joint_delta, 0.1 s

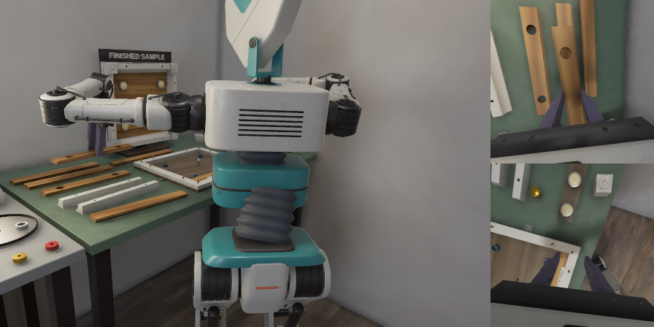R joints 102 20 -96 90 -78 88 -73, 462 -52 100, -1 0 -100, -61 -79 0, 60. L joints 112 93 -104 102 -100 91 -33, 392 561 94, 15 16 -98, 65 72 22, 41. Torso joints 281. Base. Camera -940 188 476, 94 -14 -30, -13 -99 6

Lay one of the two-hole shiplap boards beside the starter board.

R494541496466486511406500 L482476512578514511596491 B500500500
